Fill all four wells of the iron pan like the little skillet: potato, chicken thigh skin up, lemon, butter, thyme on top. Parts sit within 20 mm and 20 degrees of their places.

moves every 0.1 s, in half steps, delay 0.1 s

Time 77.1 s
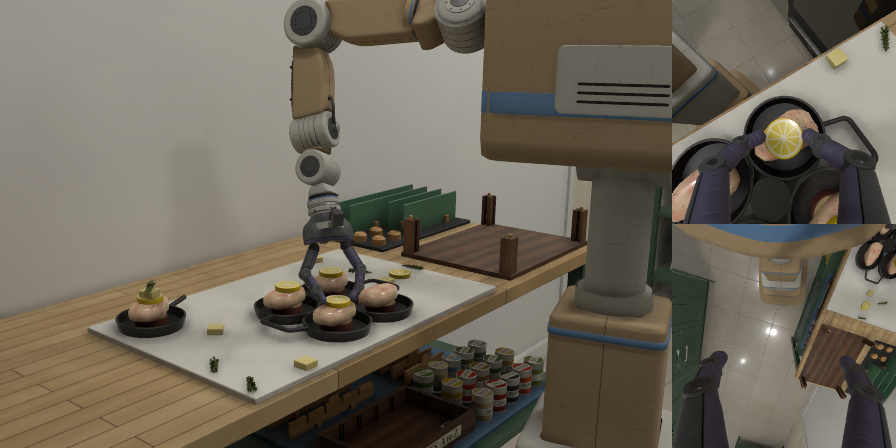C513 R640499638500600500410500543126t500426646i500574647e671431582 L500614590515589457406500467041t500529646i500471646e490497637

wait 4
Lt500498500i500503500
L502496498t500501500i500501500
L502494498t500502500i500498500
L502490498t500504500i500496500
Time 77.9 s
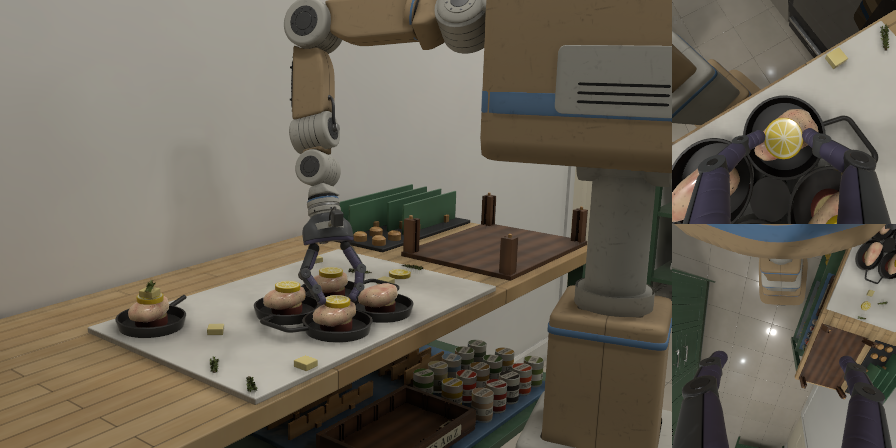C513 R640499638500600500410500543126t500426646i500574647e671431582 L500614590515589457406500467044t500530646i500470647e490497637

L505478506500494500500t500510500i500489500
L510470517500488500500
L519472544500472500500i500493500
L530480571500458500500
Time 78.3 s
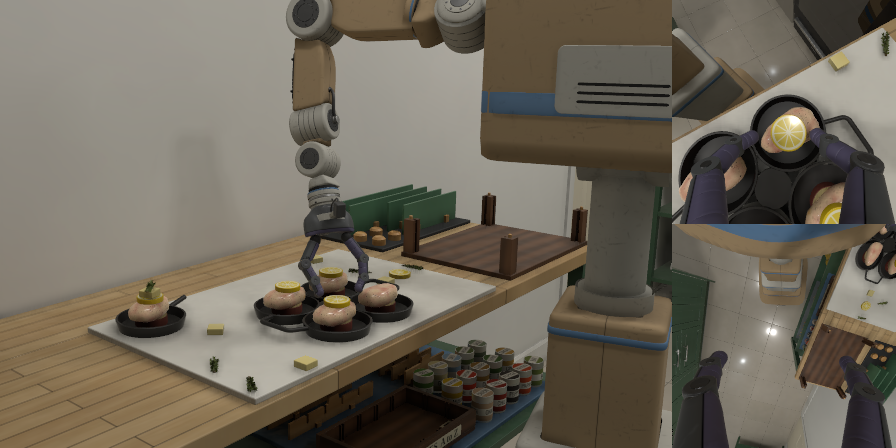C513 R641499638500600500410500543126t500426646i500574647e671431582 L502609595519589458409500458062t500540646i500461647e492492640

L537492590502448500500
L541502598502442498500
L544508602500440498500
L544510600500440500500
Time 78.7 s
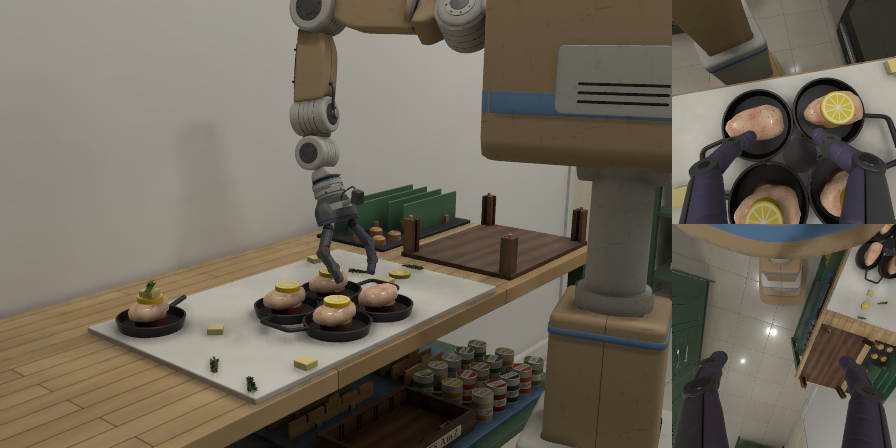C513 R640499638500600500410500543126t500426646i500574647e671431582 L510610615534589469432500426064t500540646i500460647e492490641

L544512602502438500500
L546510599502438500500
L546510599500440500500
L546510601500438500500
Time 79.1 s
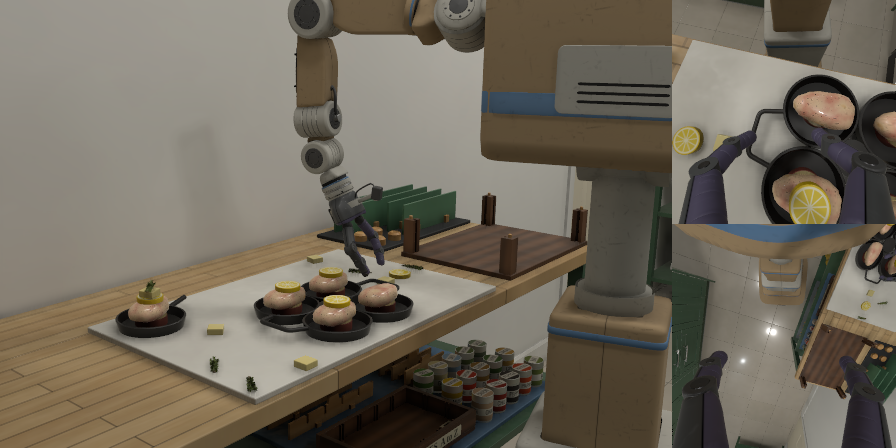C513 R640499638500600500410500543126t500426646i500574647e671431582 L519612635543589484465500406064t500540646i500460647e492491640

L546512599502440500500
L545512597502442500500
L545518595502442500500
L542524588500444500500
